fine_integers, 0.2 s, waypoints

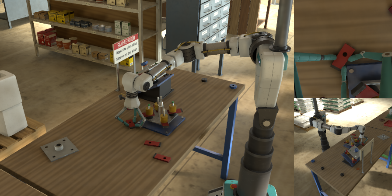R 674 -1 -23, 1 1 -100, -85 -52 -1, 34, tips 0 -27 165, 17 14 166, -16 12 164. Base. Camera 317 1476 988, 16 -86 -48, -98 -18 -1
67383,-52,-2297,-27349,15296,-58,3356,0,-2745,16506,1731,1354,16552,-1580,1246,16415,0,0,0

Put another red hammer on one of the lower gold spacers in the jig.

67157,-161,-2640,-27404,15340,12,1700,0,-1462,16024,731,254,15952,-983,405,16027,3,3,-1
